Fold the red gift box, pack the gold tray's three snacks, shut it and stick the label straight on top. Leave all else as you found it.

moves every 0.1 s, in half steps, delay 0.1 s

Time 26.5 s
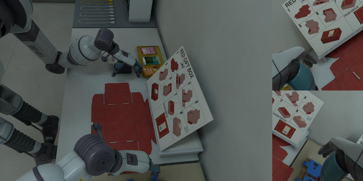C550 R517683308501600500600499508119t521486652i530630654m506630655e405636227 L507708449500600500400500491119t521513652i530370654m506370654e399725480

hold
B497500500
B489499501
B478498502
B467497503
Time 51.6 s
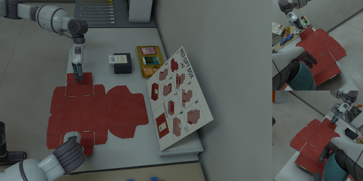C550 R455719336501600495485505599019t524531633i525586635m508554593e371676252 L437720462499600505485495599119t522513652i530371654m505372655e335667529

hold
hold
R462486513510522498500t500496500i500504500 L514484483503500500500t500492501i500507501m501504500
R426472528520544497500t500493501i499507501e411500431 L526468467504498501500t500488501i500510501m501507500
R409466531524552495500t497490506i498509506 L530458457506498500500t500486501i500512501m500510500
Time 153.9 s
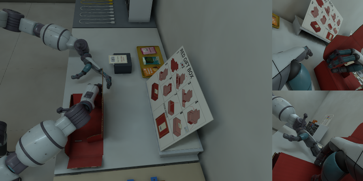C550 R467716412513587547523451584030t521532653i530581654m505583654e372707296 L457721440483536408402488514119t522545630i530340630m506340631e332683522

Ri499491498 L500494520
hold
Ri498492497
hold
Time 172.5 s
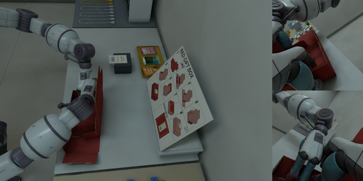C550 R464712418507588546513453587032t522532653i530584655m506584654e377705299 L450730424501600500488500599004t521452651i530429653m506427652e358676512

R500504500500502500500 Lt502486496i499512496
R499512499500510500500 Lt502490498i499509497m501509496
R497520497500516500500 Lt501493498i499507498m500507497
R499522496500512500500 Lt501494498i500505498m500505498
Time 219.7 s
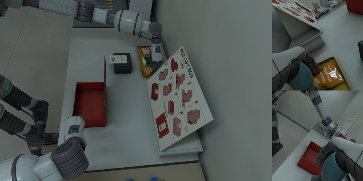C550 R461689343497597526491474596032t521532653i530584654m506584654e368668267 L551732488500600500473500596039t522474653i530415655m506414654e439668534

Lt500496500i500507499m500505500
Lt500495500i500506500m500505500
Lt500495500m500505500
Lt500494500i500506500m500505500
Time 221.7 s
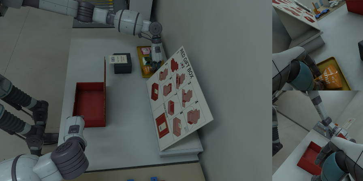C550 R461689343497597526491474596032t521532653i530584654m506584654e368668267 L551732488500600500473500596005t522459653i529432655m506435655e439668534

hold
hold
L500494503t500492498
L500484503
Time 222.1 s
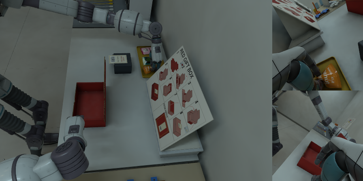C550 R461689343497597526491474596032t521532653i530584654m506584654e368668267 L551731488500600501473500596002t522457653i530434654m506436654e439668534

L499458501m500504499e500482520
L494434500t501492498i500506498e499474527
L480424500499502501500e489476534
L466430503499506501500t501491498
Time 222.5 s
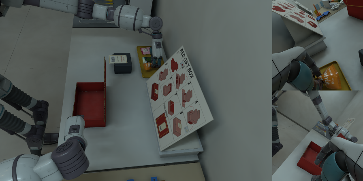C550 R461689343497597526491474596032t521532653i530584654m506584654e368668267 L550721488501600501473499596001t522456653i530434655m506436655e439665538

L458436504499508501500m500504498
L456440505499506501500
L472462503499504501500i500507498
L490486502
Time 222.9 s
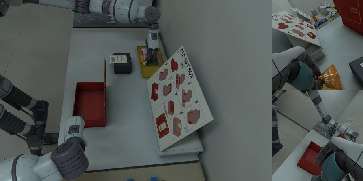C550 R461689343497597526491474596032t521532653i530584654m506584654e368668267 L541707489501600500477500597000t522456653i530434655m506437655e433661548

hold
Lt501490497m500505498
L500500500
hold
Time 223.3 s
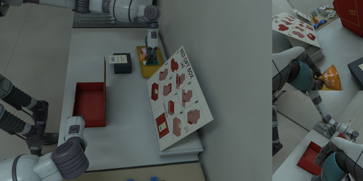C550 R461689343497597526491474596032t521532653i530584654m506584654e368668267 L541707489500600500478500598000t522456653i530435655m505437655e433661547

hold
hold
hold
hold
hold
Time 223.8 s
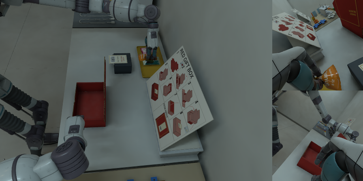C550 R461689343497597526491474596032t521532653i530584654m506584654e368668267 L541707489500600500478500598000t522456653i530435655m505437655e433661547

hold
L460480498500510500500
L421464496500518500500
L402464497500516500500e447498557
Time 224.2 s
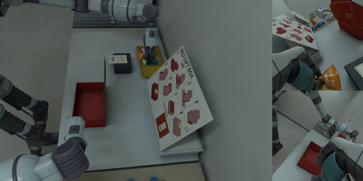C550 R461690343497597526491474596032t521532653i530584654m506584654e368668267 L536704489500600500483500598000t522456653i530435655m505437655e432661549

L397476495500512500500e443498559
L397486495499508501500
L397498495
L397500495
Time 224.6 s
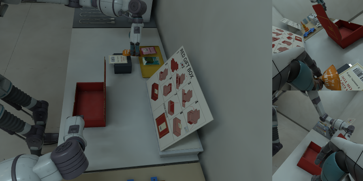C550 R461689343497597526491474596032t521532653i530584654m506584654e367668267 L511699487502600500490500600000t521456653i530435655m505437655e415662565

L394500495
L394500495e430492546
L395500493e430488546
L397500495e430486544
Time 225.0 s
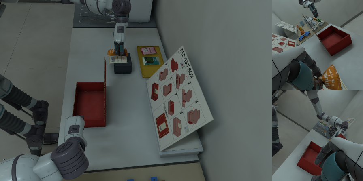C550 R461689343498597526491474596032t521532653i530584654m506584654e368668267 L488699486502600501490500600000t521456653i530435655m505437655e399661575

L395502493
L398500485
L401502473
L419502449
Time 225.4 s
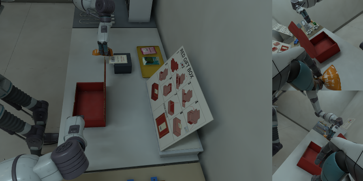C550 R461689343497597526491474596032t521532653i530584654m506584654e368668267 L466699482501600500490500600000t521456653i530435655m505437655e385658583

L441504426
L469504409
L490504401
L501504398e573542445
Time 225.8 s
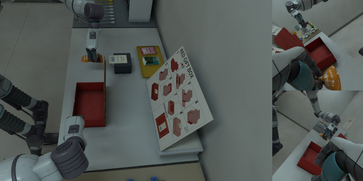C550 R461689343497597526491474596032t521532653i530584654m506584654e368668267 L458700466501600500490500600000t521456653i530435655m505437655e387662580

L505504397e575540439
L507502398e572540431
L507502398
L507502398
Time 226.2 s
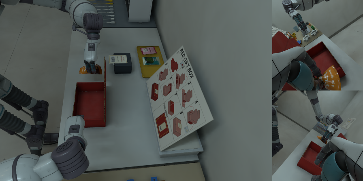C550 R461689343497597525491474596032t521532653i530584654m506584654e368668267 L459701444500600500490500600000t521456653i530435655m505437655e404672566

L507504398
L507504398
L507504398
L508508399
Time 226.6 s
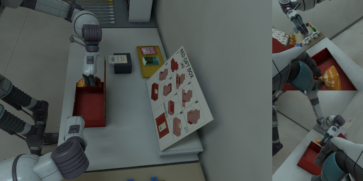C550 R461689343497597525491474596032t521532653i530584654m506584654e368667267 L461702421500600500490500600000t521456653i530435655m505437655e418680549

L508518405
L506550428
L503580453
L500598477
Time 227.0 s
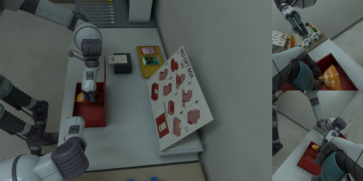C550 R461690343497597526491474596032t521532653i530584654m506584654e368668267 L463712402500600500490500600000t521456653i530435655m505437655e426688530

L500596494
L499580501
L499558501
L499532501
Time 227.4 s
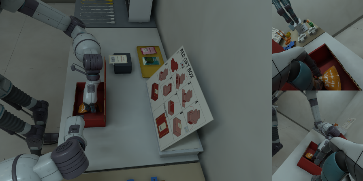C550 R461689343497597526491474596032t521532653i530584654m506584654e368668267 L463728401500600500490500600000t521456653i530435655m505437655e421693529

hold
hold
hold
hold
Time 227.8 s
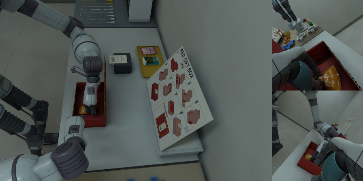C550 R461689343497597526491474596032t521532653i530584654m506584654e368668267 L463731401500600500490500600000t521456653i530435655m505437655e419695529

hold
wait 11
L500496500t501496499i499501499m501499499
L500494500t501512501i500482502m500481502
L500494500t501529501i500465501m500469501
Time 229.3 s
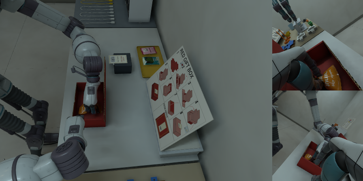C550 R461689343497597526491474596032t521532653i530584654m506584654e368668267 L463730401500600500490500600002t521456653i530434655m506435655e419695529

L500494500t500532500i500463500m500467500
L500492500t500524499i499476498m501479498
L499490501t500511499i500489498m501485498
L499476504i500497499m500492499
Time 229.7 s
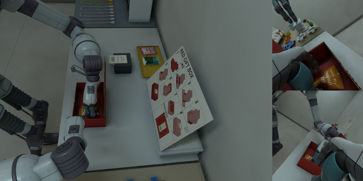C550 R461689343497597526491474596032t521532653i530584654m506584654e368668267 L463729401500600500490500600070t521489653i530396655m506400655e420694529

L500460508
L499444510e521474510
L499438510
L500434508
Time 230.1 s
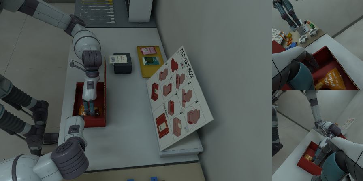C550 R461689343497597526491474596032t521532653i530584654m506584654e368668267 L463719403501600500490500600076t521491653i530394654m506394654e423689532

L499438516
L495458551
L493480588
L492492609
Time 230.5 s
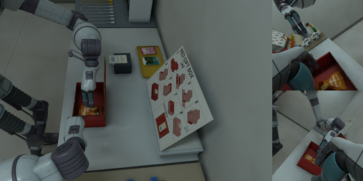C550 R461690343497597526491474596032t521532653i530584654m506584654e368668267 L462708411501600500490500600077t521491653i530394654m506394654e421684541

L492492612
L492494609
L493492608
L493494608
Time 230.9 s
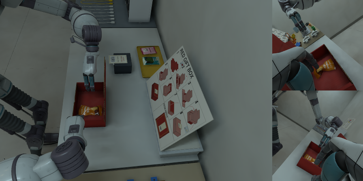C550 R461689343498597526491474596032t521532653i530584654m506584654e367668267 L460706435501600499490501600077t521491653i530394654m506394654e407677560

L493494608
L493494608
L493492608
L499494608
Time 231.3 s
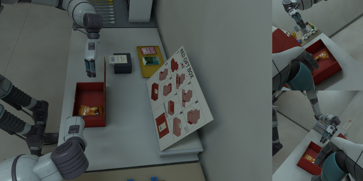C550 R461689343498597526491474596032t521532653i530584654m506584654e367668267 L458704459501600499490501600077t521491653i530394654m506394654e391667576

L509494606e443444550
L531496600e464454535
L555498587e488472516
L579502568501498501500
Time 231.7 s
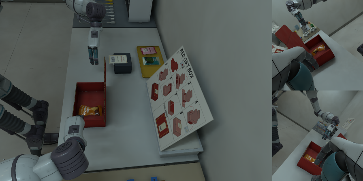C550 R461689343498597526491474596032t521532653i530584654m506584654e368668267 L460703479501600499490501600077t521491653i530394654m506394654e382658583

L594504549
L602508535
L605506529503498500500
L605506526
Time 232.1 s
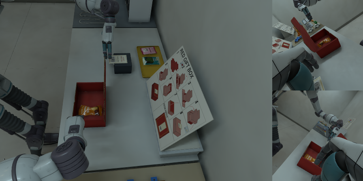C550 R461689343497597526491474596032t521532653i530584654m506584654e368668267 L482704492500600499490501599077t521491653i530394654m506394654e393660578

L605506526501498499500e569506463
L605506526501498499500
L607506528
L607506528
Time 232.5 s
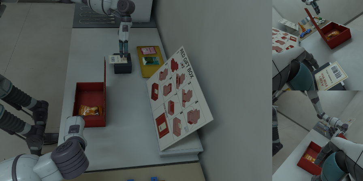C550 R461689343497597526491474596032t521532653i530584654m506584654e368668267 L505705499499600499488501599077t521491653i530394654m506394654e408662570

L607506528503498497500
L607506528503496497500e575486448
L605512526e577480444
L601526525
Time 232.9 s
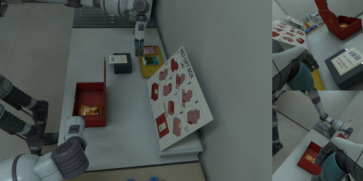C550 R461689343497597525491474596032t521532653i530584654m506584654e368667267 L525706505499600499487501599077t521491653i530394654m506394654e420661561

L591548524
L580566521
L567572517
L538548509
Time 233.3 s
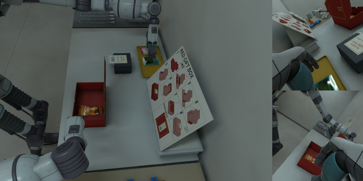C550 R461689343497597525491474596032t521532653i530584654m506584654e368667267 L545715511499600498487502599077t521491653i530394654m506394654e436658546

L513516501
hold
L499500499
L501504499
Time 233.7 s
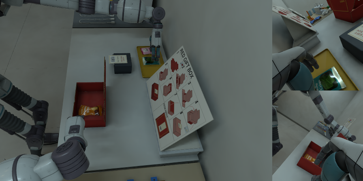C550 R461689343497597526491474596032t521532653i530584654m506584654e368668267 L550721512500600499487501599077t521491653i530394654m506394654e441658539

L500522494
L500538492500502500500
L498542493
L499534499
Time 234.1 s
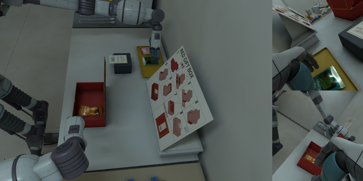C550 R461689343497597526491474596032t521532653i530584654m506584654e368668267 L550727511500600499488501599077t521491653i530394654m506394654e441660537

L499526501
L501516501
hold
hold
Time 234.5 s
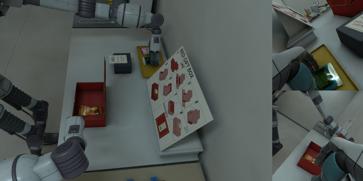C550 R461689343497597526491474596032t521532653i530584654m506584654e368668267 L550732511500600499487501599077t521491653i530394654m506394654e442661535

L500500500
hold
Lt500496500i500502500m500502500
Lt500493500i500506500m500505500
hold
Lt500495500i500505500m500505500
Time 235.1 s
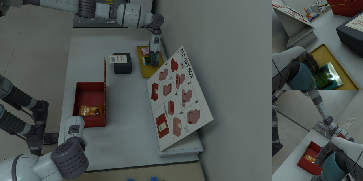C550 R461689343497597526491474596032t521532653i530584654m506584654e368668267 L550732511500600500487500599069t522486653i530398654m506397654e442661535

Lt500496500i500505500m500505500
Lt500496500i500505500m500505500
Lt500496500i500505500m500505500
Lt500496500i500505500m500505500
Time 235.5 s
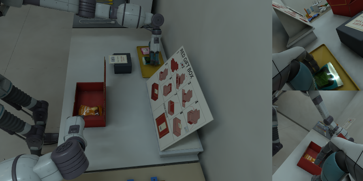C550 R461689343497597526491474596032t521532653i530584654m506584654e368668267 L550732511500600500487500599060t522483653i530403654m506402654e442661535

Lt500496500i500505500m500505500
Lt500496500i500505500m500505500
Lt500496500i500505500m500505500
Lt500496500i500505500m500505500
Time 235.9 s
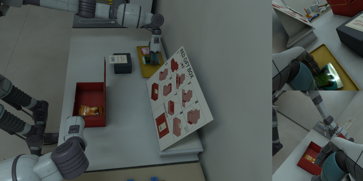C550 R461689343497597526491474596032t521532653i530584654m506584654e368668267 L550732511500600500487500599051t522479653i530408654m506407655e442661535

Lt500496500i500505500m500505500
Lt500495500i500505500m500505500
Lt500495500i500505500m500506500
Lt500495500i500505500m500506500
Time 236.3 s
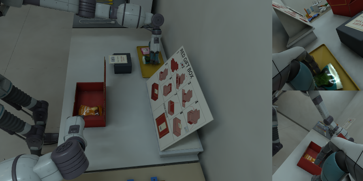C550 R461689343497597526491474596032t521532653i530584654m506584654e368668267 L550732511500600500487500599043t522476653i530413655m506413655e442661535

Lt500495500i500505500m500506500
Lt500494500i500505500m500506500
Lt500494500i500506500m500506500
Lt500494500i500506500m500506500
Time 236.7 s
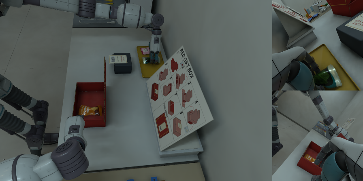C550 R461689343497597526491474596032t521532653i530584654m506584654e368668267 L550732511500600500487500599030t522470654i530420655m506421655e442661535

Lt500494500i500506500m500506500
Lt499494499i500506499m500507499
Lt499493499i500507499m500507499
Lt500494500i500506500m500506500
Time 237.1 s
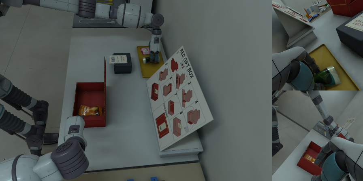C550 R461689343497597526491474596032t521532653i530584654m506584654e368668267 L550732511500600500487500599019t522465654i530426655m506427655e442661535

Lt500495500m500505500
Lt500495500i500505500m500506500
Lt500493499i500507499m500506499
Lm500506499
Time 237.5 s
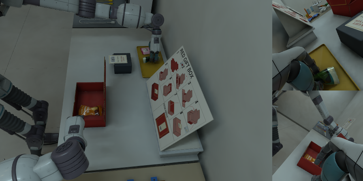C550 R461689343497597526491474596032t521532653i530584654m506584654e368668267 L550732511500600500487500599008t521460654i530431655m506433655e442661535

Lt500493499i500506499
Lt501495499i500503499m500502499
Lt501491498i500505498m500503498
Lt501487497i499508498m501505498
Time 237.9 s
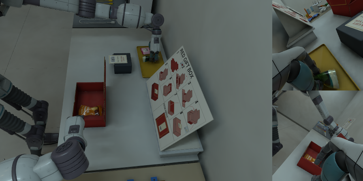C550 R461689343497597526491474596032t521532653i530584654m506584654e368668267 L550732511500600500487500599002t521458654i530435655m505437655e442661535

hold
Li499508497
L500498500t501487497i500509497m500506498
L500492500
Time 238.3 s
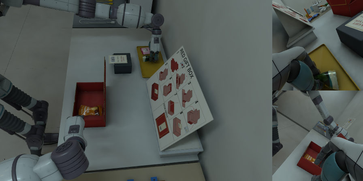C550 R461689343497597526491474596032t521532653i530584654m506584654e368668267 L550732511500600500487500599000t521458654i529438655m506438655e442661535

L500480500t502485496
L499454499500502500500i499507497e495482523
L493430496t502485496
L480424489
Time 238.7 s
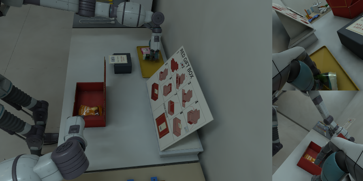C550 R461689343497597526491474596032t521532653i530584654m506584654e368668267 L550725511501600500488500599000t520457654i530437655m505438656e440659540

L466432481
L459438477i500509497
L460442475
L474464483499502501500
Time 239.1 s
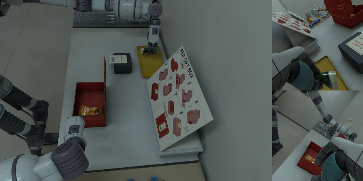C550 R461689343497597526491474596032t521532653i530584654m506584654e368668267 L542710506501600501488499599000t521457654i530436655m505438656e433658550

Lm501505497
hold
hold
hold
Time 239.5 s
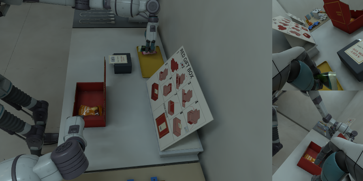C550 R461689343497597526491474596032t521532653i530584654m506584654e368668267 L540707505501600500489500599000t521457654i530437655m506438655e433658550

hold
hold
hold
L460480492e469498534
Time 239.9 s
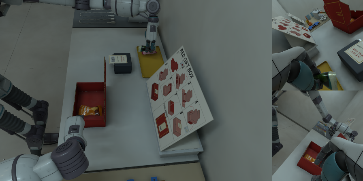C550 R461689343497597526491474596032t521532653i530584654m506584654e368668267 L540707505500600500489500599000t521457654i530437655m506438655e433658550

L418462482500502500500e440500562
L398462479e428506566
L394474478499502501500e429510559
L393490475e427510555
